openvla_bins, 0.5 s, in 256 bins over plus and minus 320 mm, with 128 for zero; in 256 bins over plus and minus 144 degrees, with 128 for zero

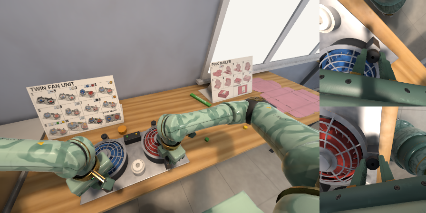R 37 215 479, 0 74 67, 57 56 -61, 26. L -208 272 414, 0 74 68, -65 51 -56, 26. Base. Camera 1384, 0 -74 -67

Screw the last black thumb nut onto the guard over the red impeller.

128 129 129 128 128 128 0 128 129 129 128 128 128 37 128 128 128
